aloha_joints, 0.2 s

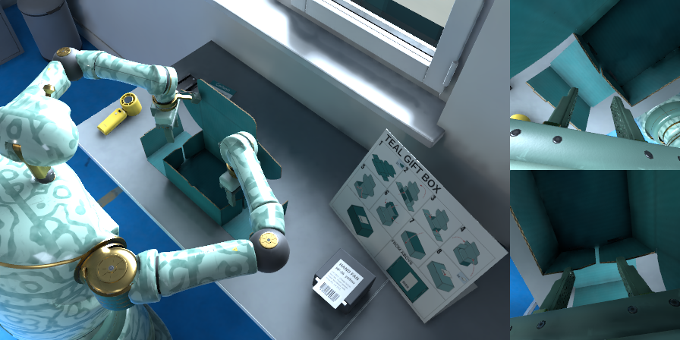R joints 105 38 -92 102 122 -106 7, 535 -164 103, 0 0 -100, 100 2 0, 63. L joints 103 32 -83 102 128 -118 58, 527 124 139, -1 0 -100, -78 -63 1, 50. Torso joints 178. Base. Camera 58 -707 1261, 40 41 -82, 71 -70 0
[1.791, 0.560, -1.444, 1.778, 2.234, -2.057, 1.015, 0.46, 1.830, 0.662, -1.609, 1.785, 2.124, -1.848, 0.115, 0.57, 0.178, 0.000, 0.000, 0.000]

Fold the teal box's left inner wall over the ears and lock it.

[1.828, 0.680, -1.479, 1.795, 2.258, -1.992, 1.265, 0.46, 1.823, 0.661, -1.610, 1.783, 2.114, -1.843, 0.114, 0.57, 0.177, 0.000, 0.000, 0.000]
